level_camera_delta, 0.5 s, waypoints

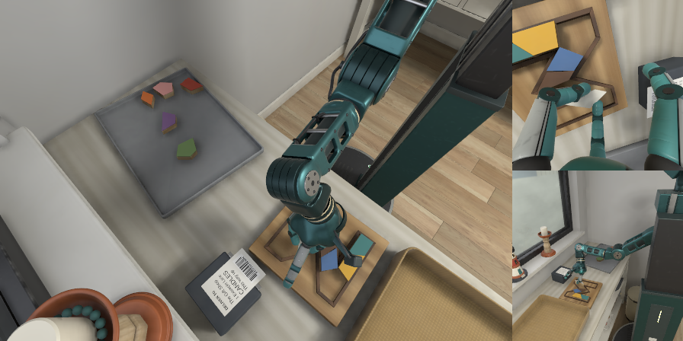R 103 593 127, -10 97 -23, -99 -11 -2, 67, tips 0 -22 152, 71 41 153, -19 11 153. Base. Camera 677, 0 88 47, 100 0 0

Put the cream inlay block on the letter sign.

R503503501500499499485t500504499i500500500m505497498 B500500500
